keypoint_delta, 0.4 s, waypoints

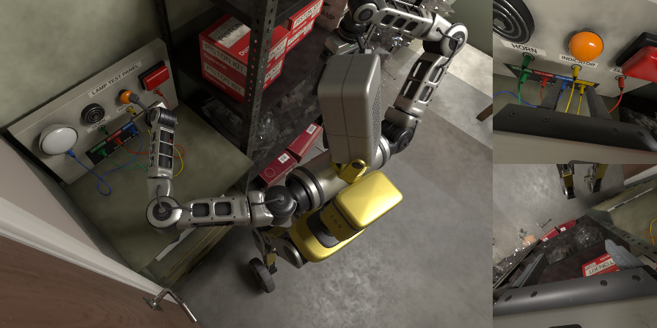R 309 675 690, -3 100 0, -84 -3 -54, 110. L -313 887 643, -56 64 53, 68 0 73, 46. Base. Camera 1094, 6 89 46, 100 -7 0

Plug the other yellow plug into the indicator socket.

R499500500502499499502500500 L555483447503490516485490496 B500500500
